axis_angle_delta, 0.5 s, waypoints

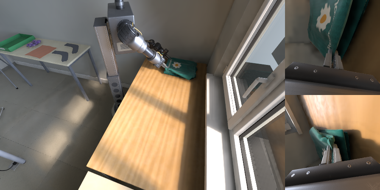R 472 25 72, 69 -38 -62, -53 31 -79, 8. L 563 184 71, 68 -39 -62, -54 31 -78, 7. Base. Camera 36 -1121 963, 9 66 -75, 99 -17 -3

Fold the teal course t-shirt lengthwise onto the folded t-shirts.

right position: -0.3 0.2 -1.6; gripper: 0.8
left position: -0.3 0.2 -1.6; rotation: 0.71 0.70 -0.09 0.1; gripper: 0.5
base: 0.0 0.0 0.0
